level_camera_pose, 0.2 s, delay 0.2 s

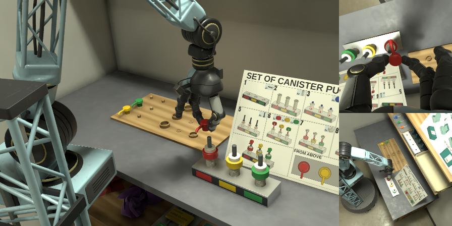R 49 601 1038, -1 100 1, -56 -1 83, 25, tips 0 -25 175, 30 98 175, 0 23 178, -30 95 176. Camera 1637, -5 48 88, 100 10 0
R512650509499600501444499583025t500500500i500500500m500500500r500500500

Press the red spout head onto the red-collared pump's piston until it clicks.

R514653505499600501446499584010t500523491m500463483r500499500
